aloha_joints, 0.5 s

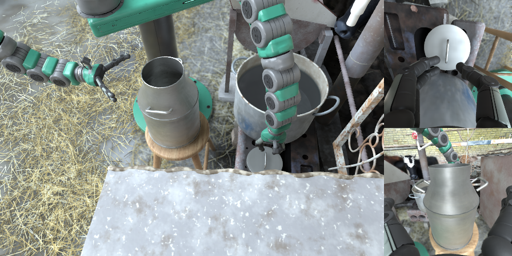R joints 58 25 19 33 29 20 -96, 365 -236 760, 52 85 0, 85 -52 0, 126, tips 0 -102 126, 12 102 129, -12 102 129. L joints -3 31 2 12 0 13 58, 727 201 448, 1 0 -100, -52 -85 -1, 30, tips 0 24 146, 12 -23 147, -12 -23 147. Camera 1099 -249 1435, -52 17 -84, 41 91 -7
[-0.061, 0.545, 0.030, 0.205, 0.006, 0.226, 1.015, 0.24, 0.000, 0.024, 0.146, 0.012, -0.023, 0.147, -0.012, -0.023, 0.147, 1.015, 0.443, 0.336, 0.567, 0.514, 0.351, -1.680, 1.00, 0.000, -0.102, 0.126, 0.012, 0.102, 0.129, -0.012, 0.102, 0.129]

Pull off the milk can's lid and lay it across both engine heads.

[-0.074, 0.496, 0.034, 0.228, -0.008, 0.247, 1.030, 0.24, 0.000, 0.024, 0.146, 0.012, -0.023, 0.147, -0.012, -0.023, 0.147, 1.016, 0.443, 0.336, 0.567, 0.514, 0.351, -1.680, 1.00, 0.000, -0.102, 0.126, 0.012, 0.104, 0.128, -0.012, 0.103, 0.128]
